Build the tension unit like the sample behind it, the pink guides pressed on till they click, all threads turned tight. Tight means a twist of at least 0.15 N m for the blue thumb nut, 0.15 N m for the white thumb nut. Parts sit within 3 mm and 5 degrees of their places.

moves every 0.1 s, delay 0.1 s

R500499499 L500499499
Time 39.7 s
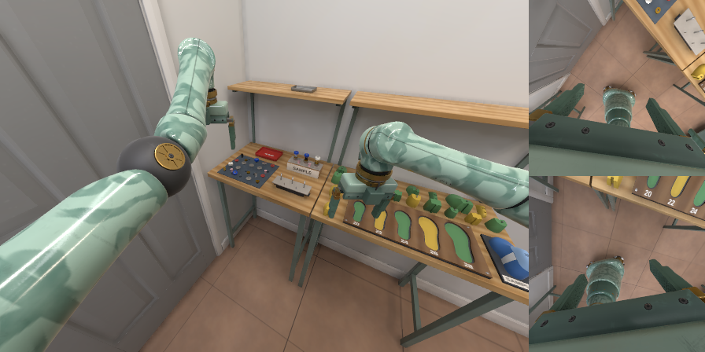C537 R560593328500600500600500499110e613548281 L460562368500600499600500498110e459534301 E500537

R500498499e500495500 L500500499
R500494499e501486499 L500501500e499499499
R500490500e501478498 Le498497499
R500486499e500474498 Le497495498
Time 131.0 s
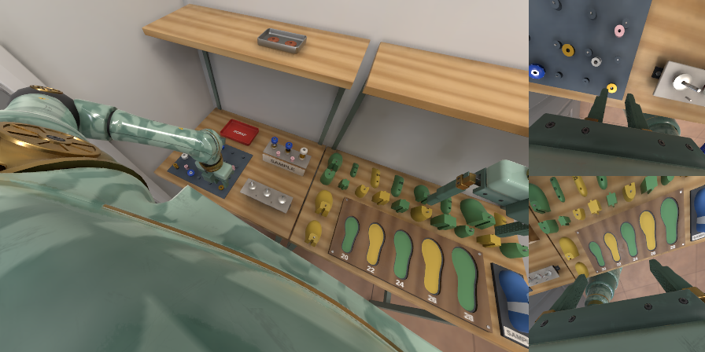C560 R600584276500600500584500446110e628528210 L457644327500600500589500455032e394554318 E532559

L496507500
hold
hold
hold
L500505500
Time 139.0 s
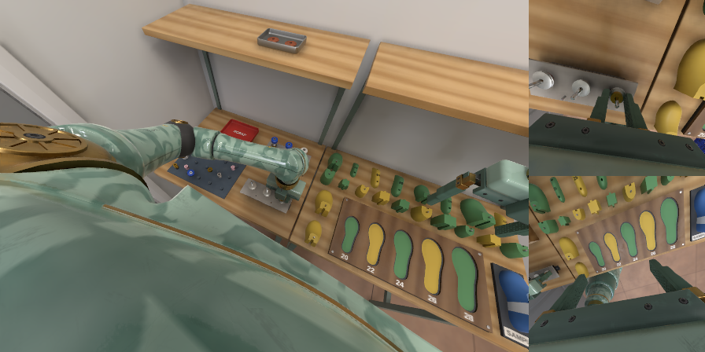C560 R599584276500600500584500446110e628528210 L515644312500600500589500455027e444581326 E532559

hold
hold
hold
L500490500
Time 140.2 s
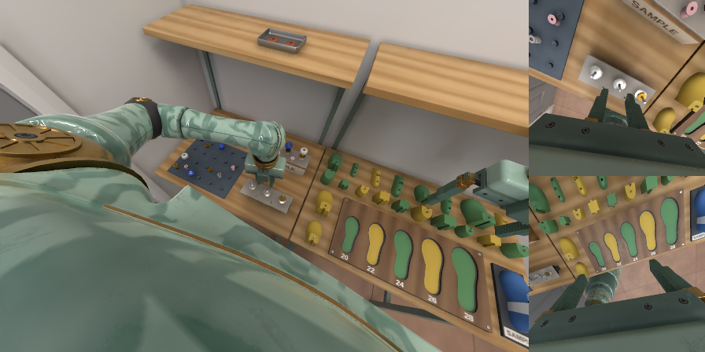C560 R600584276500600500584500446110e628528210 L495630323500600500599500487031e423568330 E532559

L451514524500481500500
L451513524500481500500
L451513525501481500500
L451513525501481501500
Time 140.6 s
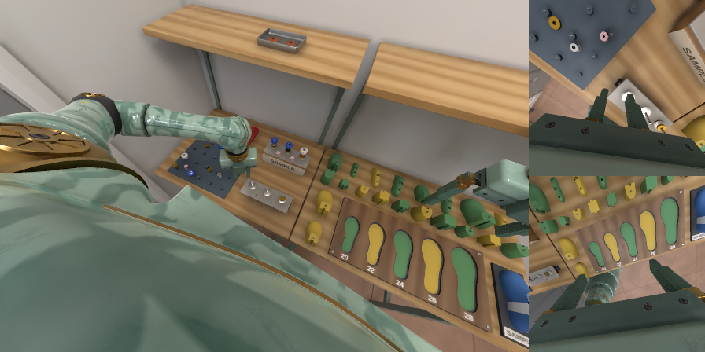C560 R600584276500600500584500446110e628528210 L476635332500600500599500511031e409562326 E532559

L451513525500481501500
L451513524500482500500
L451513523500482500500
L456513521500483500500
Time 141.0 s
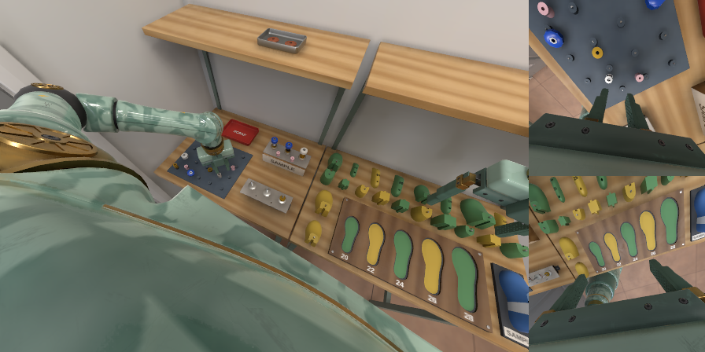C560 R600584276500600500584500446110e628528210 L453642343500600500591500541031e395552319 E532559

L463512518501486500500
L474510513501490500500
L485509508500494500500
L493505503
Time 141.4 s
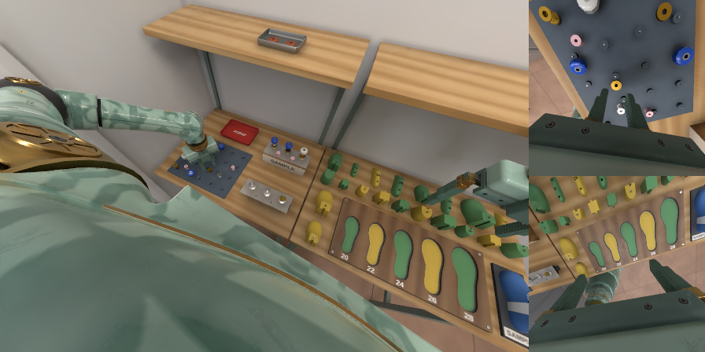C560 R600584276500600500584500446110e628528210 L442647349500600500584500555031e392550317 E532559

hold
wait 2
L500500500
L500501500
L500506500
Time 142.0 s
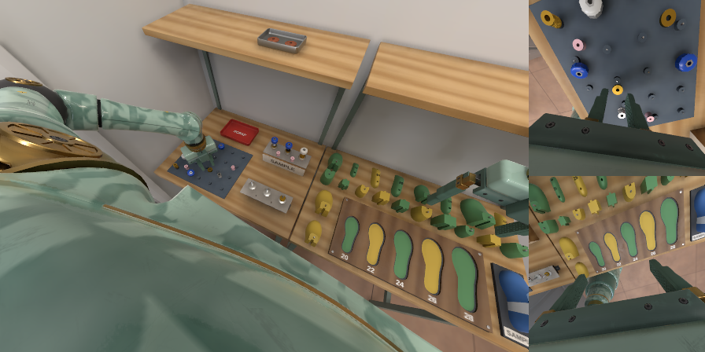C560 R599584276500600500584500446110e628528210 L441647349500600500584500555031e392550317 E532559

L500511500
L500515500
L501514499
L500510500
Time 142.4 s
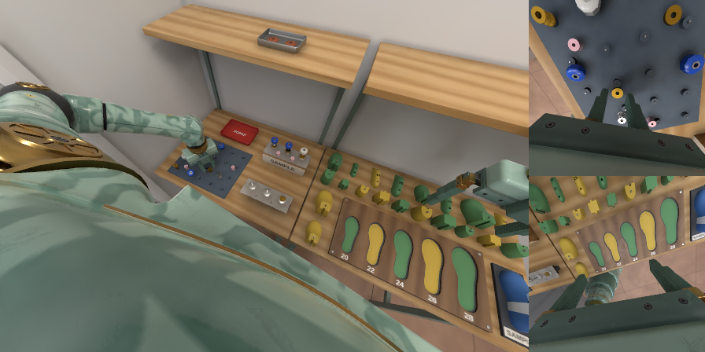C560 R599584276500600500584500446110e628528210 L441652349500600500584500555031e394553317 E532559

L500505500
hold
hold
L500500500500499500483
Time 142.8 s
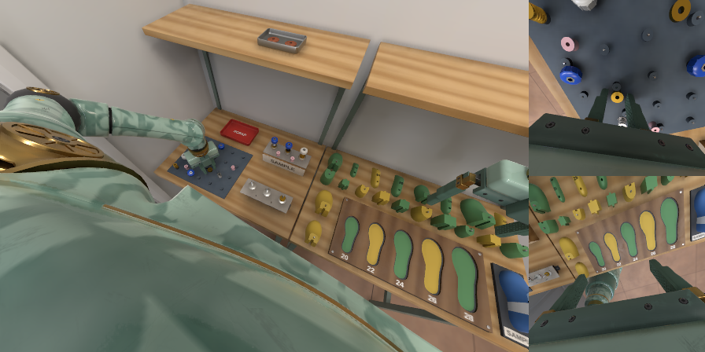C560 R599584276500600500584500446110e628528210 L441654350500600500584500555031e394554317 E532559

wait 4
L500500499500500500490
hold
hold
hold
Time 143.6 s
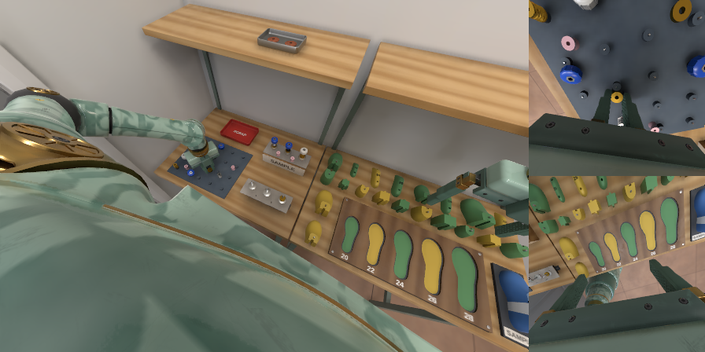C560 R599584276500600500584500446110e628528210 L441654349500600500583500556020e394554317 E532559

L504491498500504500500
L510482495500508500500
L524478488500514500500
L538479481500519500500
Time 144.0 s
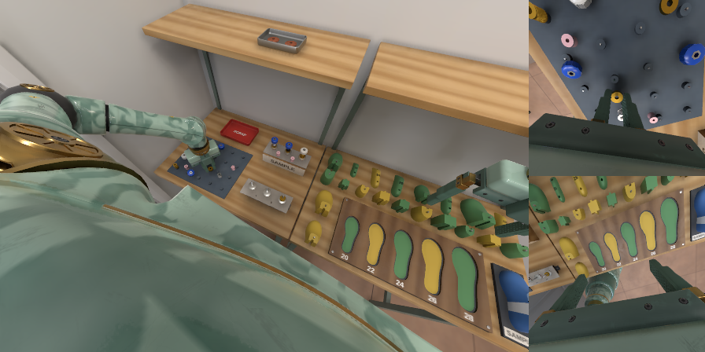C560 R600584276500600500584500446110e628528210 L444650348500600500587500549020e394553317 E532559

L545480477500522500500
L547480476500522500500
L548480475500522500500
L548480475500522500500
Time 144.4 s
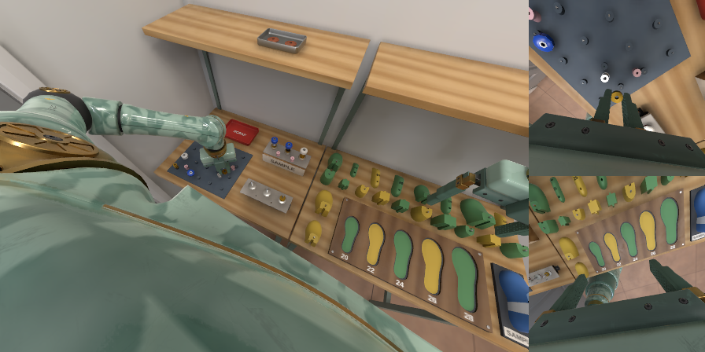C560 R599584276500600500584500446110e628528210 L463641338500600501598500520020e398556320 E532559

L548480475499523500500
L548480476499523500500
L548481476500523500500
L547483476500522500500
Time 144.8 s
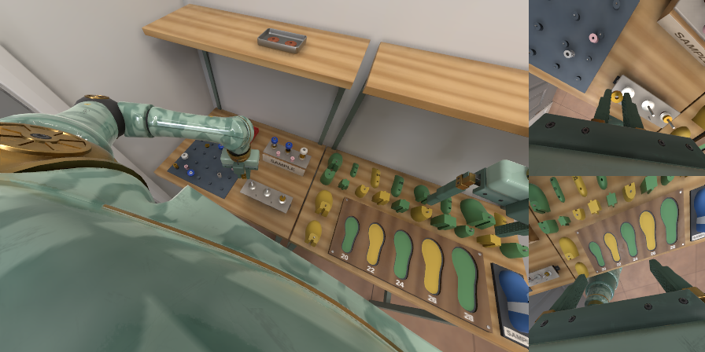C560 R599584276500600500584500446110e628528210 L486632327500600500598500482020e414565327 E532559

L543492478500520500500
L536502481499517500500
L522510488500512500500
L509513495500507500500
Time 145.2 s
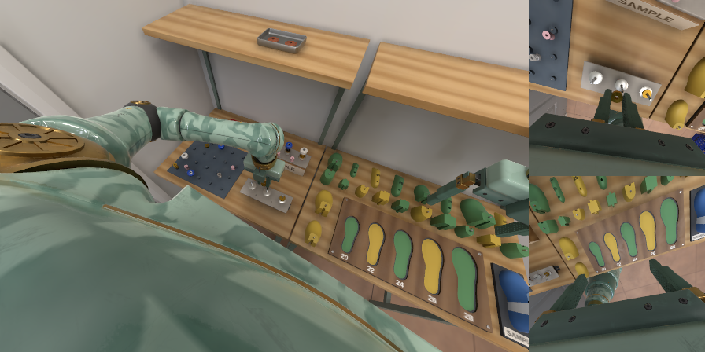C560 R599584276500600500584500446110e627528210 L500631319499600500591501458020e429571330 E532559

L502510499500503499500
hold
L499500500500500500500
hold
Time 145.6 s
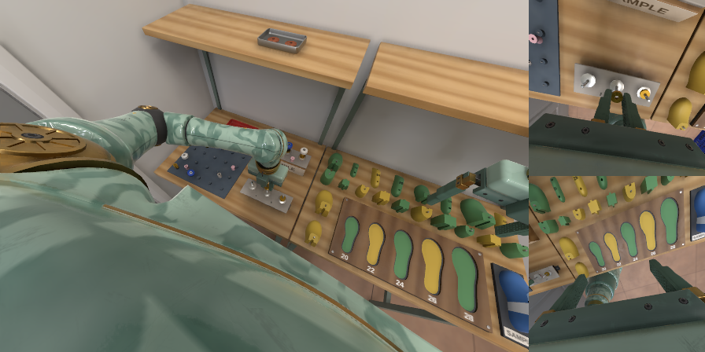C560 R599584277500600500584500446110e628528210 L501634319500600500590500456020e430573329 E532559

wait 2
L500501500
L500503500
L500505499
L500505499
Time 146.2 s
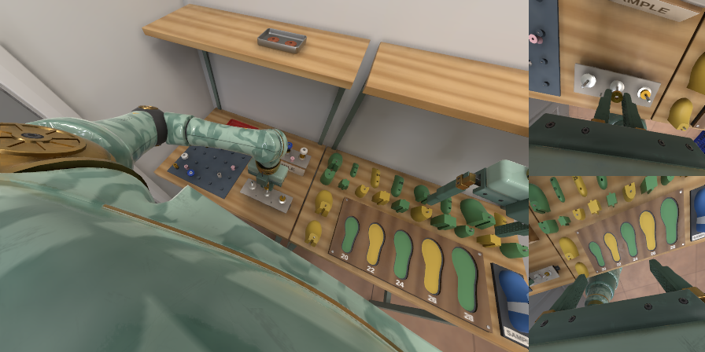C560 R599584276500600500584500446110e628528210 L501635319500600500590500456020e430573329 E532559

L500505500
L500504500
hold
hold
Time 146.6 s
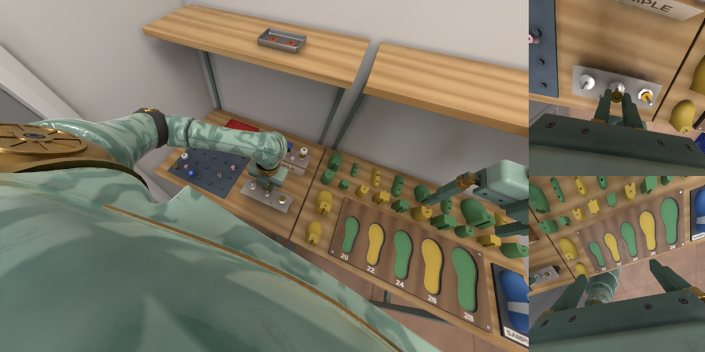C560 R599584276500600500584500446110e628528210 L501637319500600500590500456020e430574328 E532559

hold
L499510500
L499520500
L500517500
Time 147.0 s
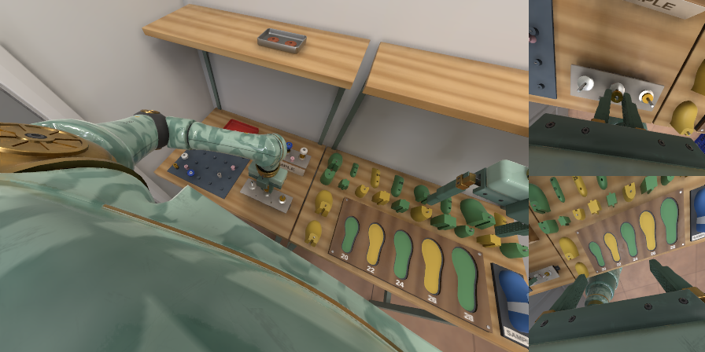C560 R599584277500600500584500446110e628528210 L501641319499600500590500456020e430576327 E532559

L500508500
L500503500
L500501500500500500510
L500500500500500500507
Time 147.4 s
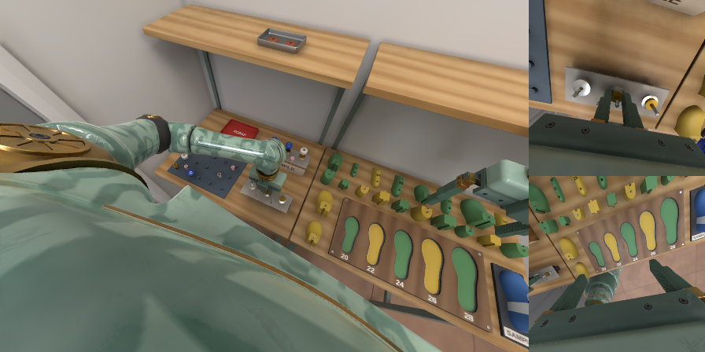C560 R599584277500600500584500446110e628528210 L501644319499600500590500456025e430577327 E532559

hold
hold
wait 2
L500490499
L499479500500500500504
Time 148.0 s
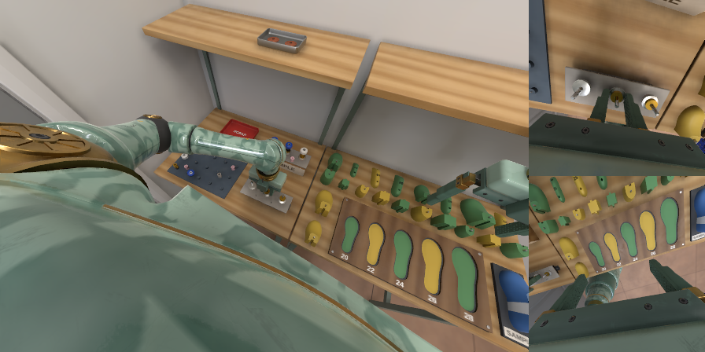C560 R599584277500600500584500446110e628528210 L501644319499600500590500456027e430577327 E532559

L495468504500502500500
L488465510500503500500
L476478521500504500500
L466495531500505500500
